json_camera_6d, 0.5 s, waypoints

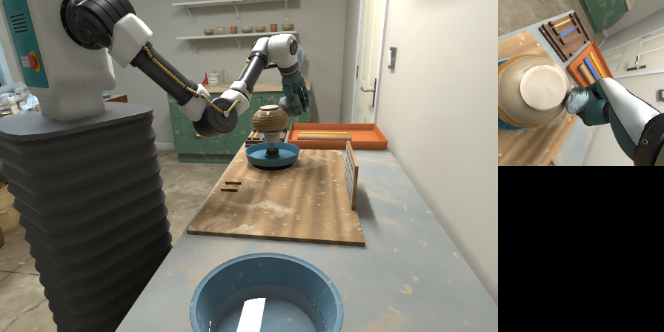R 162 -185 1070, 32 94 13, 11 -18 98, 0, tips 17 46 121, 22 59 125, 4 55 125, -13 51 122, -28 54 109. Base. Camera 412, -5 -93 -36
{"arm": {"position": [0.162, -0.185, 1.070], "rotation": [-0.942, 0.295, 0.162, 0.112, -0.178, 0.978], "gripper": 0.000, "thumb": [0.017, 0.046, 0.121], "index": [0.022, 0.059, 0.125], "middle": [0.004, 0.055, 0.125], "ring": [-0.013, 0.051, 0.122], "little": [-0.028, 0.054, 0.109]}, "base": [0.000, 0.000, 0.000]}

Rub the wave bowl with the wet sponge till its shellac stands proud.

{"arm": {"position": [0.163, -0.179, 1.043], "rotation": [-0.930, 0.271, 0.249, 0.205, -0.182, 0.962], "gripper": 0.000, "thumb": [0.018, 0.067, 0.111], "index": [0.020, 0.041, 0.118], "middle": [0.004, 0.048, 0.121], "ring": [-0.013, 0.051, 0.122], "little": [-0.028, 0.054, 0.109]}, "base": [0.000, 0.000, 0.000]}
